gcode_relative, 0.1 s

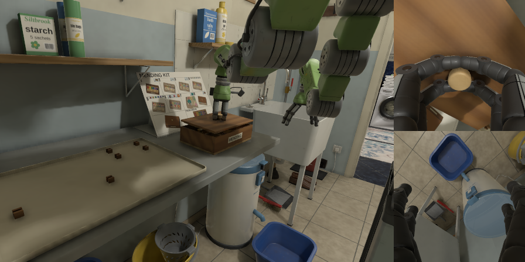R 292 -584 61, 0 0 -100, 68 73 0, 126, tips 18 -74 147, 18 74 147, -18 74 147, -18 -74 147. L 500 -197 92, 4 0 -100, -64 76 -3, 0, tips 18 6 130, 18 -4 130, -18 -5 130, -18 5 130. Base. Camera -36 539 331, 63 -71 -31, -74 -68 5

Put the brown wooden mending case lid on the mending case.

T2 G91 G1 X0.1 Y0.5 Z-1.2 A-0.2 B-0.2 C0.0 S0.2
